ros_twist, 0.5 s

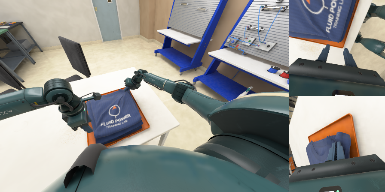R 671 -143 65, 38 52 -76, 0 -83 -56, 4. L 392 102 179, 1 0 -100, -100 -1 -1, 44. Base. Camera 101 -34 581, 63 -30 -72, -43 -90 0

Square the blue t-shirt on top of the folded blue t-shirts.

right_twist: {linear: {x: 0.001, y: 0.011, z: 0.000}, angular: {x: 0.00, y: 0.00, z: 0.00}}
right_gripper: {position: 0.000}
left_twist: {linear: {x: 0.000, y: 0.000, z: 0.000}, angular: {x: 0.00, y: 0.00, z: 0.00}}
left_gripper: {position: 0.044}
cmd_vel: {linear: {x: 0.000, y: 0.000}, angular: {z: 0.000}}
